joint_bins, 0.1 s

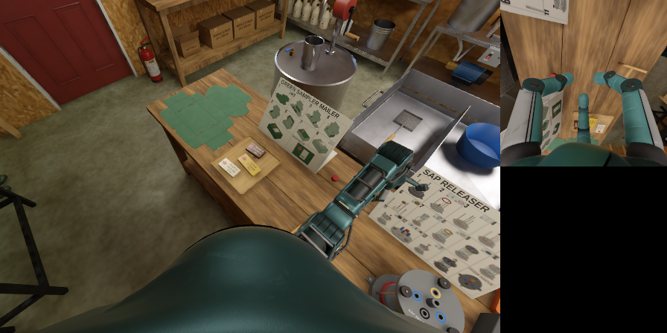R joints 47 35 83 -13 -79 -163, 433 -407 251, 0 0 -100, -41 91 0, 37, tips 0 -27 152, 23 13 152, -23 13 152. Torso joints 819. Base. Head 1 57. Camera 101 2 900, 54 1 -84, 3 -100 0

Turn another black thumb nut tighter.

128 128 128 128 128 128 64 128 128 128 128 128 128 128 128 128 128 128 128 115 128 128
